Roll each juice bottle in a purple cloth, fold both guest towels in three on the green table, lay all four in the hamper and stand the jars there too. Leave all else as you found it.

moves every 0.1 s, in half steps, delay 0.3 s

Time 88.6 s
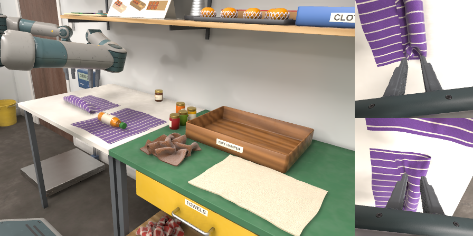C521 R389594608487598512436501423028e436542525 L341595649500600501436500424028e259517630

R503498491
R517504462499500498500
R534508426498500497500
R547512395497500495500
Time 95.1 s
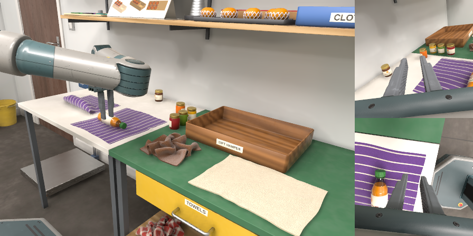C521 R428605523500600500436500423028e469544449 L395577615599511506505507400028e248547626

L427552557487450509500
L424554549488452511500
L420556542490456514500
L422554534491460516500e489522491
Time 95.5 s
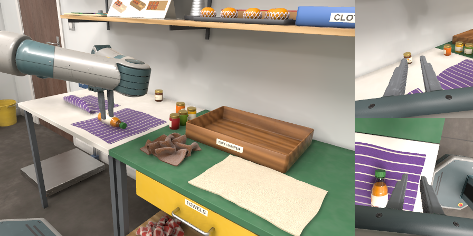C521 R428605523500600500436500423028e469544449 L387582627593512535535497406028e245552624

L423552528491464516500e490522490
L430548521491468516500e492520491
L434542516493472514500e493516493
L442536511496476515500e496516493
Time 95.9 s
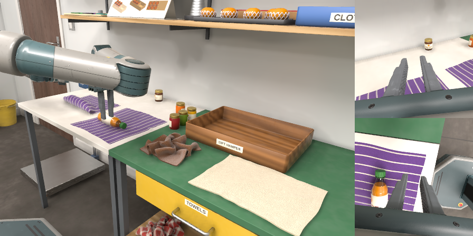C521 R428605523500600500436500423028e469544449 L374591634581521555557495418028e242555623

L450530508496480512500e497512495
L460524505497484509500
L471516503497490507500
L481510501499494506500
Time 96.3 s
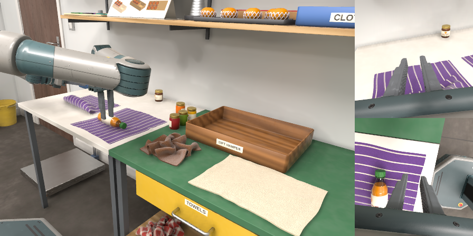C521 R428605523500600500436500423028e469544449 L363599638567530567571498430028e240559621

hold
hold
hold
L499510498500498500509
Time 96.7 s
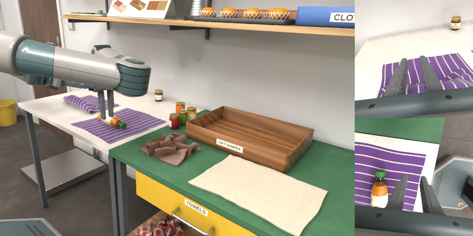C521 R428605523500600500436500423028e469544449 L358602638562534571575500434028e239559621

L499524498500498500518
L496536498
L496538498500500500510
L496540498
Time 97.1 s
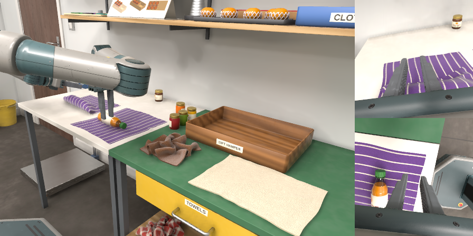C521 R428605523500600500436500423028e469544449 L358603638561534571576500435046e240560620

L497538499
L499526498
L499514498
L499504498
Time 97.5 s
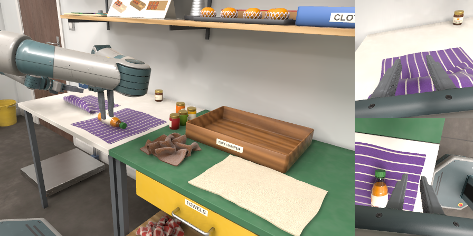C521 R428605523500600500436500423028e469544449 L358610638561534571576500435056e240563619

hold
hold
hold
hold
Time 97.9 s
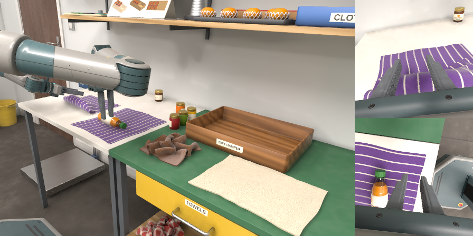C521 R428605523500600500436500423028e469544449 L358612638561534571576500435056e240564619

hold
L497498499
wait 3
L498506497
L497512495
L496514493
hold
L495508496
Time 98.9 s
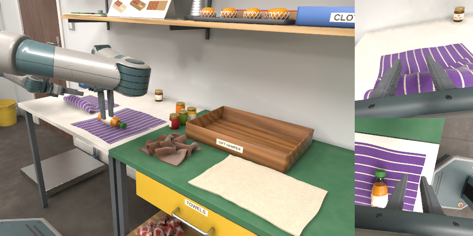C521 R428605523500600500436500423028e469544449 L357613638561534571576500435056e240564619

hold
L498504497
hold
hold
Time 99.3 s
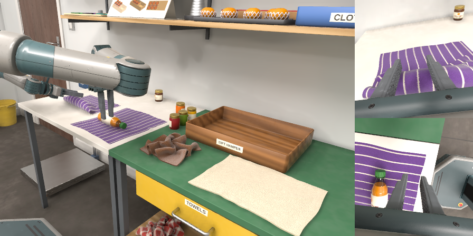C521 R428605523500600500436500423028e469544449 L357615638561534571576500435056e240566618

hold
hold
L499500498
hold
L498502497
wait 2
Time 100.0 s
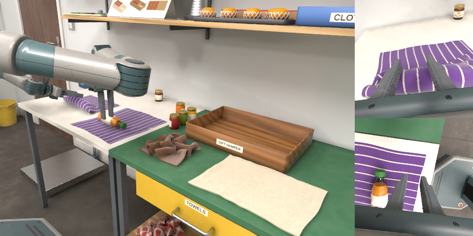C521 R428605523500600500436500423028e469544449 L357615637561534571576500435056e240566618

hold
hold
hold
L500500500
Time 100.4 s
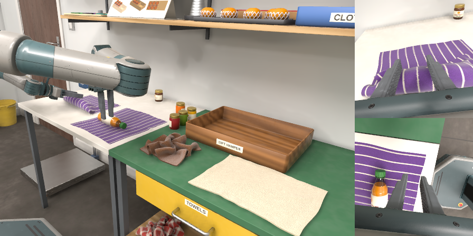C521 R428605523500600500436500423028e469544449 L357616637561534571576500435056e240566618

L502502503
L507504510
L513504515
L517506522
L520506523
L521506524
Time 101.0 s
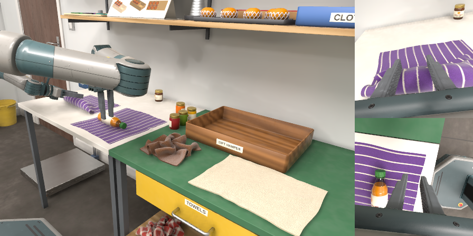C521 R428605523500600500436500423028e469544449 L357616638561534571576500435056e241566618

L521506524
L521506524
L521506524
L521506524
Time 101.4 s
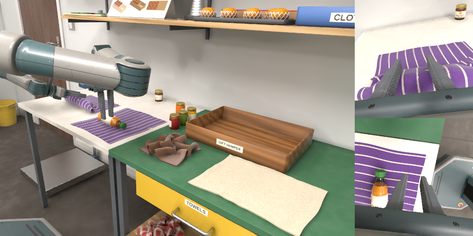C521 R428605523500600500436500423028e469544449 L360617642561534571576500435056e243566619

L521506524
L521506524
L520506523e522496507
L514504517
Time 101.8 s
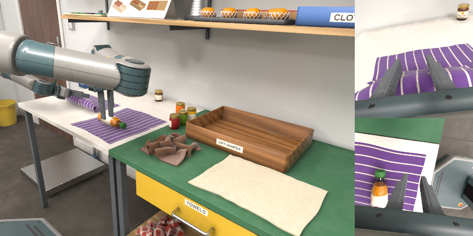C521 R428605523500600500436500423028e469544449 L364618646561534571576500435056e245567619

hold
hold
hold
L499502498
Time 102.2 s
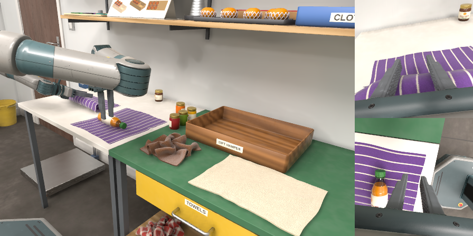C521 R428605523500600500436500423028e469544449 L367619650561534571576500435056e248566620

hold
L500502500
L508504509
L517506522
L525506529
L526508531
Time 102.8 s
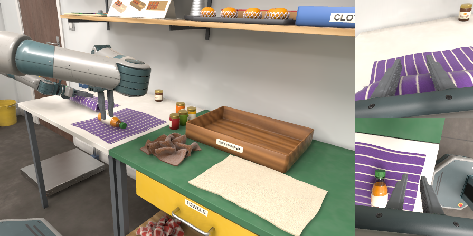C521 R428605523500600500436500423028e469544449 L368619650561534571576500435056e249566620

L526508531
L525508529
L525508529
L525508529
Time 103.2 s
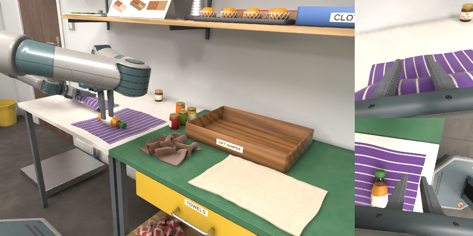C521 R428605523500600500436500423028e469544449 L371619654561534571576500435056e252566621

L526508528
L526508528
L525506529
L526506531
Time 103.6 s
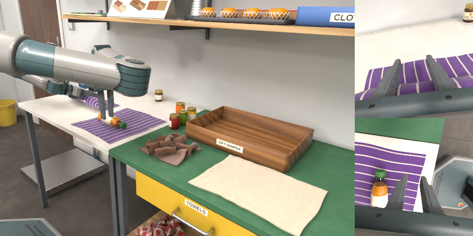C521 R428605523500600500436500423028e469544449 L375621659561534571576500435056e255567621

L526506531
L526504528
L516502520
L510500510
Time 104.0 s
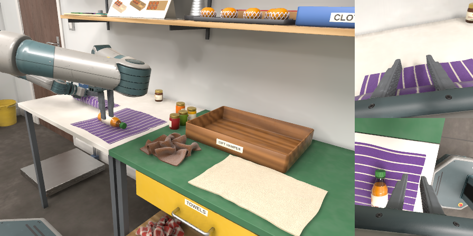C521 R428605523500600500436500423028e469544449 L380622664561535571576500435056e260567622

hold
hold
hold
hold
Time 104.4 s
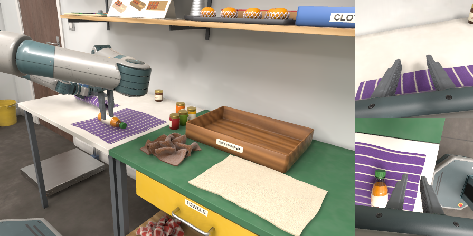C521 R428605523500600500436500423028e469544449 L383623668561535571576500435056e263567622

L500490500
L502482503
L503474505
L502472503
L487470485e490482507
L468470464e473480506
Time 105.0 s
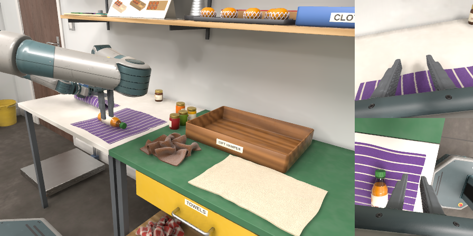C521 R428605523500600500436500423028e469544449 L384621668561534571576500435056e263566622

L452470448
L445470441
L446470438
L447472439
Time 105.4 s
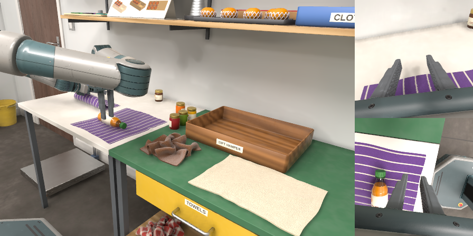C521 R428605523500600500436500423028e469544449 L382618667561534571576500435056e261564623

L462480455
hold
hold
hold
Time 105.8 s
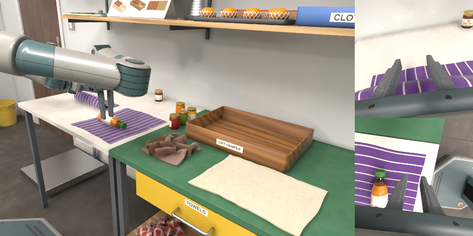C521 R428605523500600500436500423028e469544449 L373613656561534571576500435056e252562623

hold
hold
L492506491
L488516486
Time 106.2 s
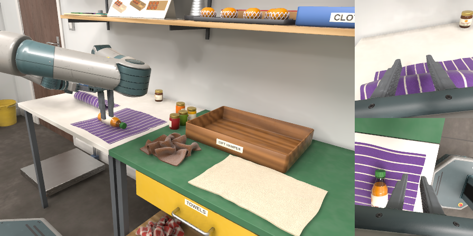C521 R428605523500600500436500423028e469544449 L371612654561534571576500435056e251562622

L488518486
L492514491
L494510495
L495508496
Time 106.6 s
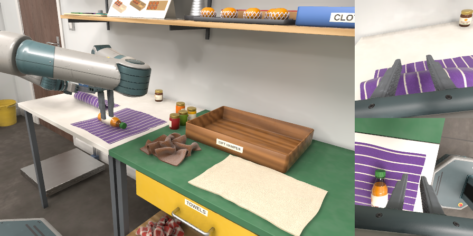C521 R428605523500600500436500423028e469544449 L370614653561534571576500435056e250563622

hold
hold
hold
hold
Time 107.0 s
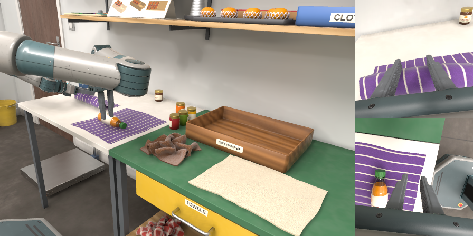C521 R428605523500600500436500423028e469544449 L369615652561534571576500435056e250564621

L503500501
L506500505
L512502514
L518504519
L522504526
L524506528
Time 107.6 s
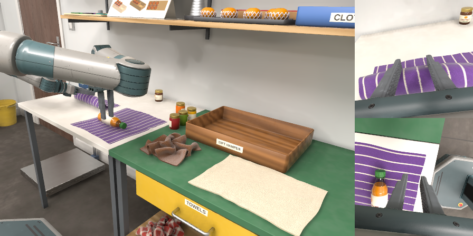C521 R428605523500600500436500423028e469544449 L370616653561534571576500435056e250564621

L524506528
L525506526
L524506528
L525506529
